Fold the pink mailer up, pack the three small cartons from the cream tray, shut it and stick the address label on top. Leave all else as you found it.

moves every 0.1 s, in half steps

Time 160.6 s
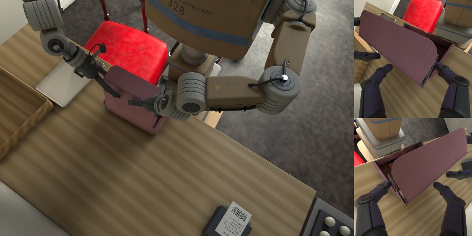C567 R457695357555583489540462417093t500445646i500554646e409628418 L487695340462583541592538509092t500555646i500446647e567630320

R523506517485494497500 L506506527495506515500
R513502511492496498500 L503502514t500498500
hold
hold
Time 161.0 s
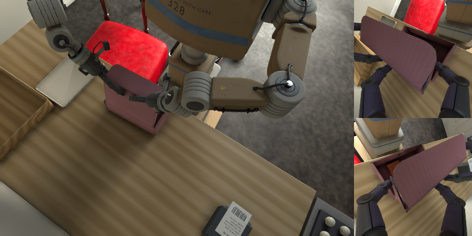C567 R459696358556582486542457420092t500446646i500554646e406630422 L487696342459582540590542506092t500555646i500446647e571633319

L504498502
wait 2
R508504509495496499500 L508504509499502505500
R513510518487492498500t500501501i500501501 L514510520495506512500
R516516523483490498500 L517516525493508516500
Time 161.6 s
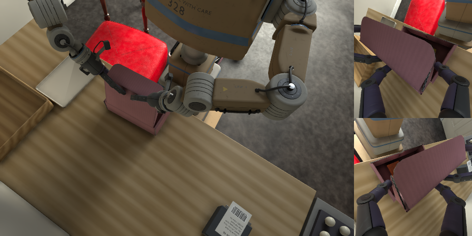C567 R460697359557581484544454423092t500446646i500554646e405632424 L488697344457581540589546503092t500555646i500446647e574634318

R515520526483488498500 L517518525494512517500t500498501
R512526525481486499500i500499500 L517524522492514518500e527520491
R510526526481486499500t500503500i500496500e488518528 L517526522491514517500e528524496
R509524525483486498500t500506500i500490501e491514524 L517524518492514514500i500501500e521524497
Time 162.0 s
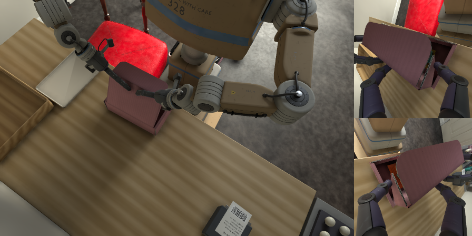C567 R462702364559578479550444434094t500446647i500556647e402636431 L491702348451578539583556493092t500554646i500445646e580639316

R508520518486486499500 L515520514494514513500e520522498
R505516513488490500500i500490501 L512516509494510510500t500499500i500502500e515512498
R503510510493494499500 L508508507497506506500e509508500
L505502504
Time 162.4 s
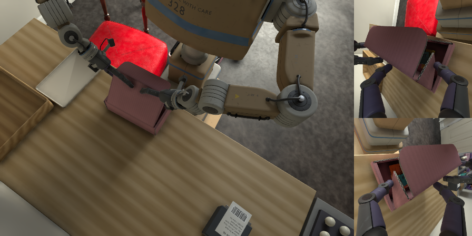C567 R463705367561576477554439442088t500449646i500554647e401638434 L493705350449576540578561485092t500554646i500446646e583642316

R502500503t500503500i500491500 L502500503
hold
Rt500504500i500492500
R501498502499500503500t500502500i500495500 L504496502499500503500t500499499i500500501
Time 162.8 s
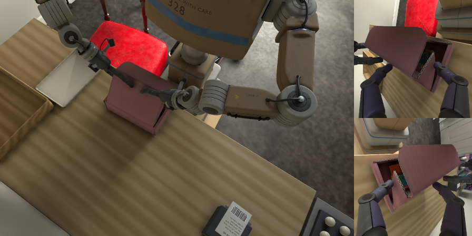C567 R463706367562575477554439443087t500449646i500552647e401638434 L493706351449576540578561484091t500554646i500446646e583642316

R503498501498506508500t500501500i500497500 L508494502497496518500i500500501
R504498500496514514500i500498500 L514490501495490532500i500500501
R507500501496518516500t500499500i500499500 L521488500495486540500t500499500i500500499
R506500499496516516500 L522488502494488542500i500500499
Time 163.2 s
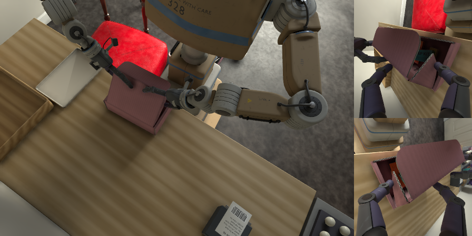C567 R463706367555579472554441440087t500449646i500553647e401638435 L495705351437569536569571486092t500555645i500446647e596648316

R504500500497510511500 L519492505489502536500
Ri500499500 L517494509483516530500t500498501
L512496514481526527500
L513498515480528525500
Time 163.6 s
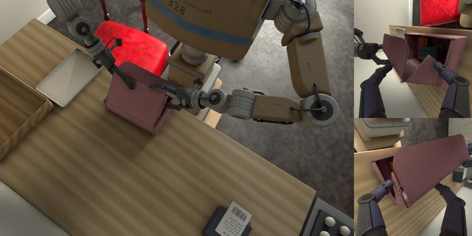C567 R463706367548581468554443438089t500448646i500554646e401637435 L498703352423553534547584474092t500555646i500446646e607655319

R498498501498494504500i500499500 L512500516475524512500
R496498500497488506500 L510502517469518499500
R493500499495484507500 L508504518466516492500
R491502500494482506500 L507508517465516490500
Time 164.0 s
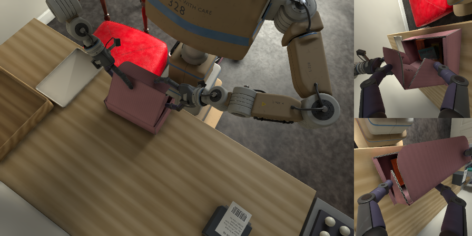C567 R462706366548582469560444443092t500447646i500555646e401637434 L500704355426558534538578451091t500554646i500446646e605653318

R486508503483474498500 L510518513469512490500
R478516506474470492500i500497501 L512528509474508492500e474486494
R482518508476474486500 L509530508484508496500e483498498
R493516508483484487500t500498500 L504524507492508498500t500501500i500503501
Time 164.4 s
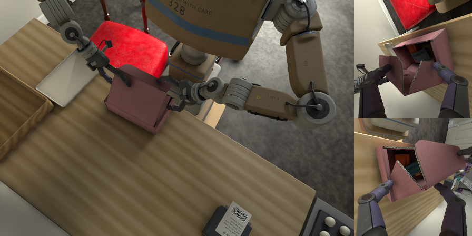C567 R459709367557576468566435463090t500448646i500554646e400640440 L502709357432567528538565435093t500554646i500444646e601650317

R501512506487490489500i500499500 L501520506494504494500
R501510506490492490500i500499500 L499518505492500491500i500504501
R501498502500500500500 L501498502500500500500i500504501
Rt500496500 L503494501t500504500i500504501
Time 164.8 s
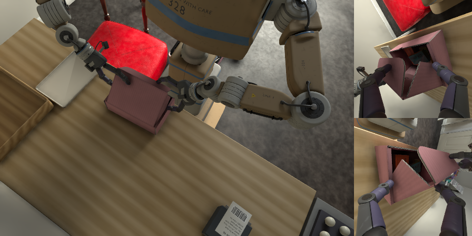C567 R458711368563571467564429470089t500449646i500555646e400643442 L502711357434570527538562431090t500552646i500445646e598650316

Rt500495500
Li500504501
Rt500496499 Lt500503499
Rt500496499i500499500
R503502501499500498500t500495499 L500504500499498498500
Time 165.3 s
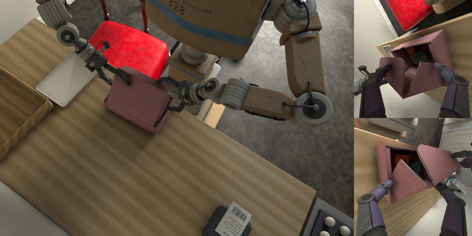C567 R458710368562572467564430468091t500447646i500554646e400642442 L502711357433569528537564432092t500554646i500446647e599651317

R504506502495498496500t500495500 L498512501495498496500
R504508502495496496500 L499512503495498496500t500500501i500501500
Rt500494500 Lt500495501i500505500
Rt500493500 L499504503t500493501i500509500
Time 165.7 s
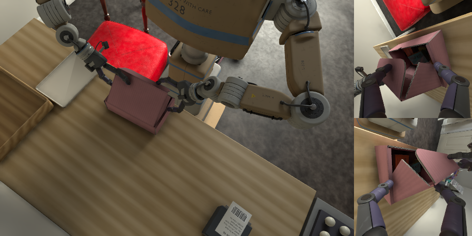C567 R458710368563570467564429471089t500448646i500554646e400643442 L502712357434571525540561431092t500554646i500445647e597651317

Rt500492500
hold
Rt500491500 Li500507501
Rt500490500i500499501 Li500505501
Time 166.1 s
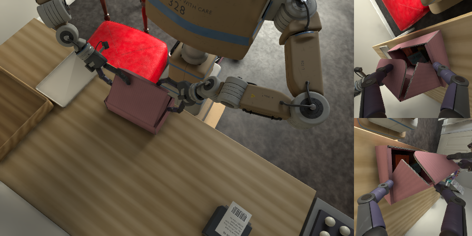C567 R458710368563570467564429470089t500448646i500554646e400643442 L502713356435572525540560431088t500553646i500448647e597651317

L499500505502500499500t500498500i500502500
R504506500498498497500t500489500 L495502507498496497500i500501500
R505508501 L492504507495492491500t500499500i500501500
R507508501497496499500t500488499 L489506509491488484500t500500501i500499500
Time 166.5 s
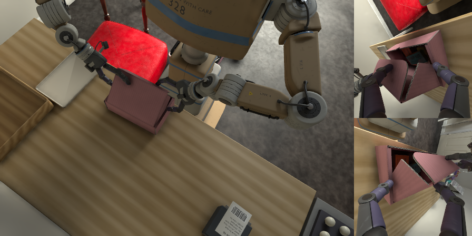C567 R458710368563570468564429471089t500448647i500554647e400643442 L502713357436574521544557431088t500552646i500447647e594649316

R507510501497496502500 L486508508488484479500
R510510501499494507500 L484510509484482477500t500501500
R513512502500492512500t500487499 L483514507483482475500i500499500
R517514502500488521500t500487498i500500499 L486516508479488475500t500501500i500501500
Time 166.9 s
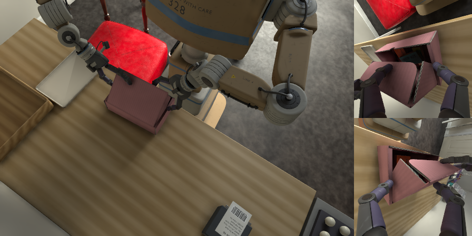C567 R459711368561573470568432472089t500448647i500554647e400642439 L499715357445583508557544431089t500552646i500446646e575642318

R518518503501484527500t500487498 L490516510477494476500
R518520503502484529500t500486498 L494516510476500479500
R516520504501486530500 L498514508478506485500
R516522504502488531500t500486498 L500512509478510490500t500501500
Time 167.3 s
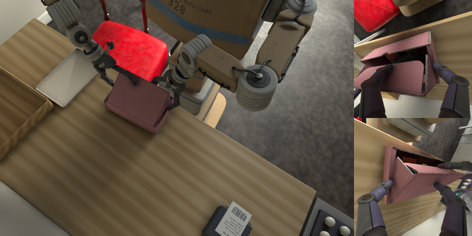C567 R462713369547585477583449479093t500446646i500555646e403638430 L498718358460591490564520426088t500553646i500448646e557636325

R514520504500488528500t500487498 L500510509482512492500
R511508503499492519500t500505501i500497501 L502506508489508497500
Rt500510502 L502502503
Rt500511502i500497502
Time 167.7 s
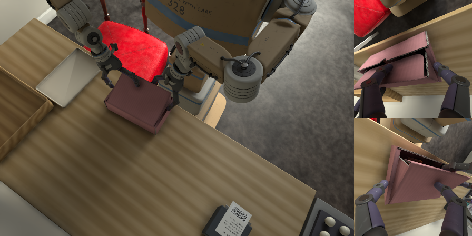C567 R463715369537590479590459483100t500439646i500555646e405637425 L499719359464592483560509420090t500554645i500447647e550635330

Ri500497502
Rt500507500 L501498502e506498494
Rt500507500i500496501 L507490505e504482495
R508502502501500506500t500508500i500495501e503496494 L514478508e505468497
